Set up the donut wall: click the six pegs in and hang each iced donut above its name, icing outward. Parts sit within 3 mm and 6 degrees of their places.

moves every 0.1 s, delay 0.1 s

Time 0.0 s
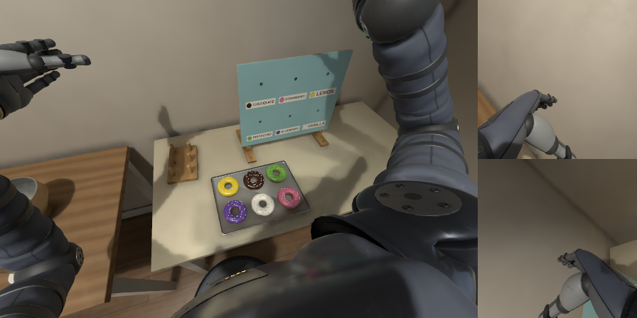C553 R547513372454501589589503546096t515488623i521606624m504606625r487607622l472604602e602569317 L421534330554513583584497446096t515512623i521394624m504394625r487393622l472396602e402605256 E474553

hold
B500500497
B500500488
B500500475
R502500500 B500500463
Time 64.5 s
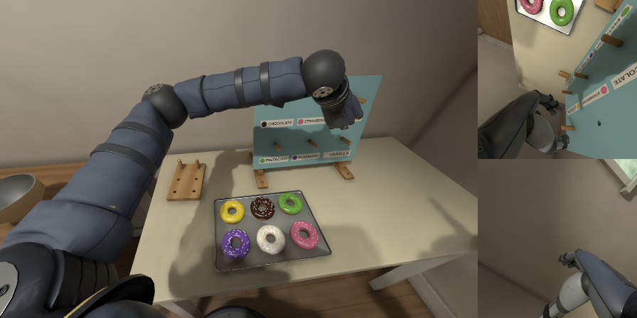C542 R639517281539501592592503461096t515488623i521606624m504606625r487607622l472604602e632574204 L563555361550513586458417537045t515483624i524422626m506423625r491460566l479461560e458544336 E524542

L448510502489494494500
L448510503489494494500
L448511503489495494500
L448511504489495494500
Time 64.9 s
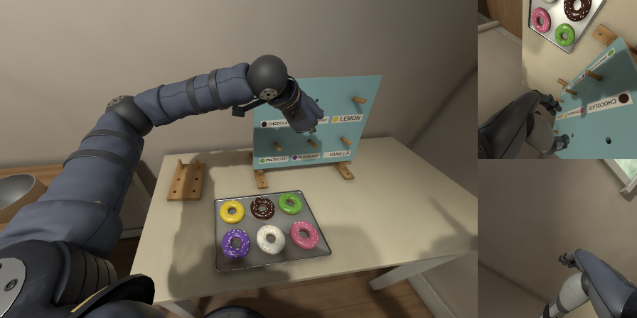C542 R639517281539501592592503461096t515488623i521606624m504606625r487607622l472604602e633574204 L543559361545522587449426545045t515483624i524422626m506423625r491460566l479461560e437550336 E524542

L449512505489494495500e448510485
L449512505489494495500e450508481
L449513505490494494500e450509476
L450514506490495494500
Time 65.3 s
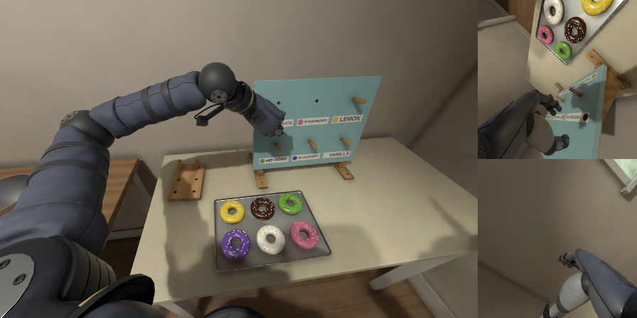C542 R639518281539501592592503461096t515488623i521606624m504606625r487607622l472604602e633574204 L520565363540532586439439551045t515483624i524422626m506423625r491460566l479461560e414555330 E524542

L450514506489495494500
L450514506489495495500
L450515507490494495500
L451516507490494494500
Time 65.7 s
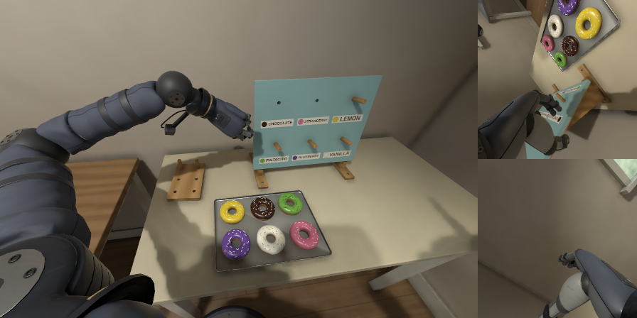C542 R639517281539501592592503461096t515488623i521606624m504606625r487607622l472604602e633574204 L496572366537543582429455555045t515483624i524422626m506423625r491460566l479461560e394559316 E524542

L451516508489495494500
L451517508489495495500
L451519508490494495500
L452521508490494494500
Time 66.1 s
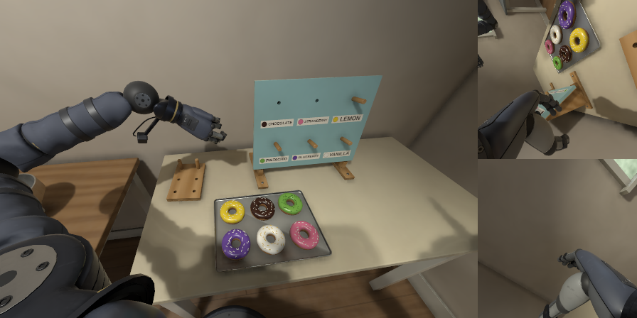C542 R639517281539501592592503461096t515488623i521606624m504606625r487607622l472604602e633574204 L477579368535551578422469555045t515483624i524422626m506423625r491460566l479461560e380558301 E524542

L453522508489495494500
L454524508489495495500
L456527508489494495500
L458529508490494494500
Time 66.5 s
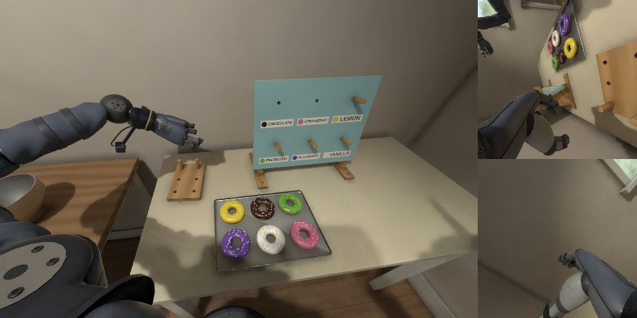C542 R639517281539501592592503461096t515488623i521606624m504606625r487607622l472604602e633574204 L453590372533561572415486551045t515483624i524422626m506423625r491460566l479461560e374555289 E524542

L462534507491495495500
L468538505492496496500
L481535503494497497500
L492528502
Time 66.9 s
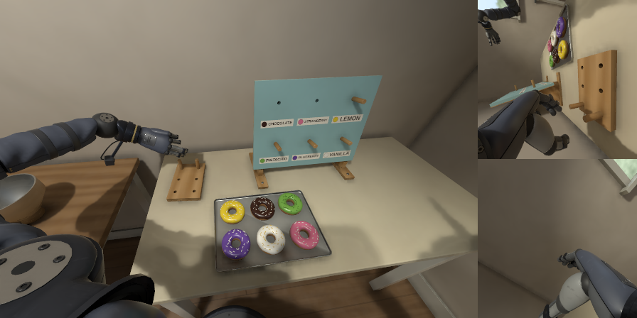C542 R639517281539501592592503461096t515488623i521606624m504606625r487607622l472604602e633574204 L438605374533568565411499546045t515483624i524422626m506423625r491460566l479461560e372554285 E524542

L498516501
hold
hold
hold
L500508499t500495500i500505500m500504500
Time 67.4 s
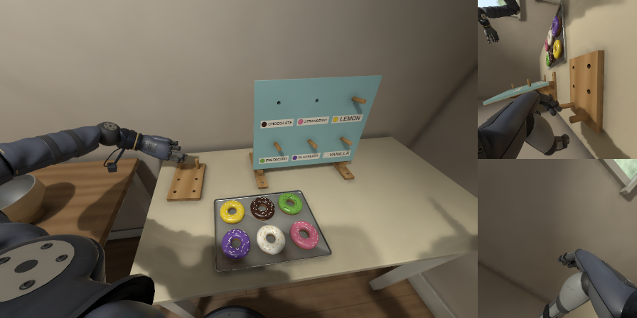C542 R639517281539501592592503461096t515488623i521606624m504606625r487607622l472604602e633574204 L437611374533569565411500545045t515483624i524422626m506423625r491460566l479461560e373555287 E524542

L501517499t500494500i500506500m500505500
L501521499t500494500i500506500m500505500
L500520500t500496500i500507500m500505500
L500515500t500496500i500507500m500505500
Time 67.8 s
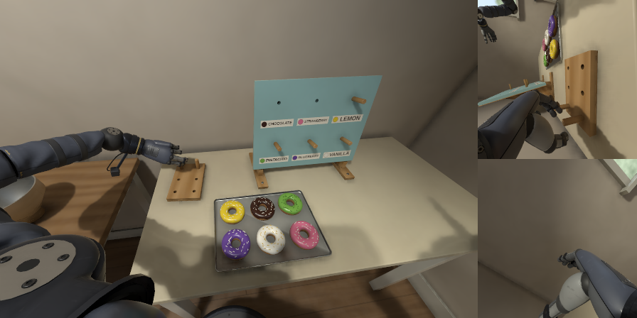C542 R639517281539501592592503461096t515488623i521606624m504606625r487607622l472604602e633574204 L437617374533569565411500545035t515478624i524428626m506427625r491460566l479461560e373556288 E524542

L500508500t500496500i500507499m500505500
L500503499t500496500i500507499m500505500
Lt500496500i500506500m500505500
L500500500t500496500m500505500
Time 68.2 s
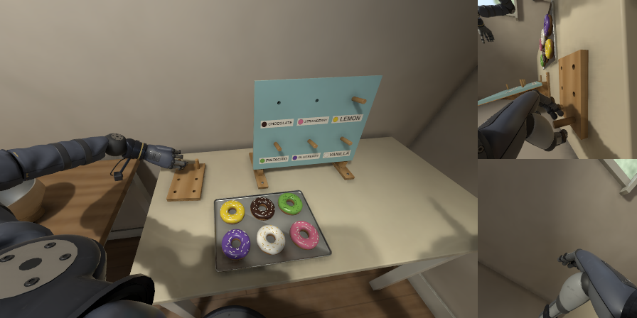C542 R639517281539501592592503461096t515488623i521606624m504606625r487607622l472604602e633574204 L437621374533568565411500545024t515474624i524436625m506433625r491460566l479461560e374557289 E524542

Lt500496500i500505500m500505500
L500500500t500496500i500506500m500505500
Lt500495500i500506500m500505500
Lt500495500i499506500m500505500
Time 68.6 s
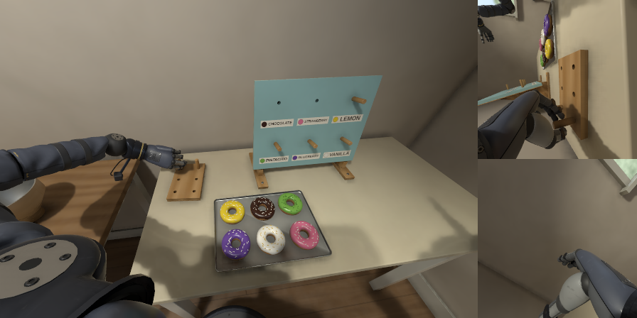C542 R639517281539501592592503461096t515488623i521606624m504606625r487607622l472604602e633574204 L437621374533569565411500545015t515470624i524441626m506439625r491460566l479461560e374557289 E524542

Lt500500499i499500499m500505500
Lm500505500
Lt500493498i499505498m500501499
Lt501488498i499507499m500501499r499500498l500499498
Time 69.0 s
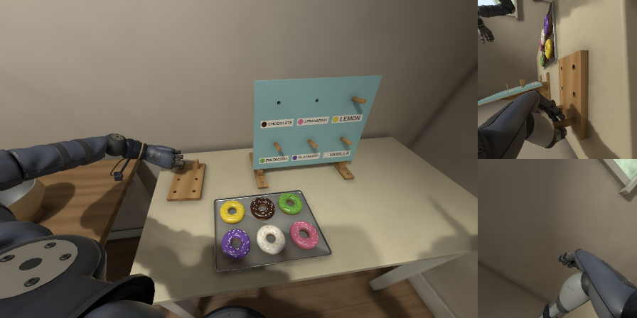C542 R639517281539501592592503461096t515488623i521606624m504606625r487607622l472604602e633574204 L437621374533569565411500545011t515470624i524443626m506444626r491460566l479461560e374557289 E524542

Lt501489498r499500497l501500497
L500493500t501491498m500502498
L500482500i499507498m500503498r500500497l501500497
L505470499502501501500r500500497
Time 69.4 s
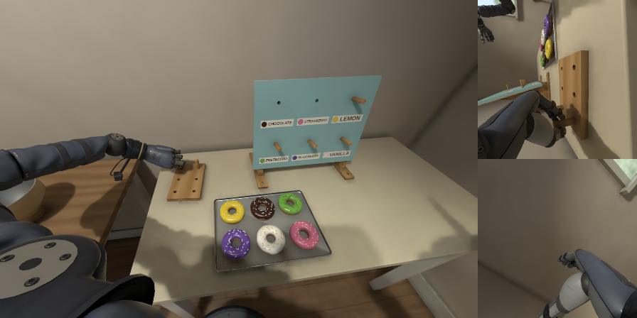C542 R639517281539501592592503461096t515488623i521606624m504606625r487607622l472604602e633574204 L437620374533569565411500545009t515468625i524444627m506443626r490460563l479461557e374556289 E524542

L513460497505502503500l500500498
L522457494508504505500t501492498m500504498r500499497l500500498
L531460491510505506500t501491498l500499498
L537465490512506507500r500499497l500499498
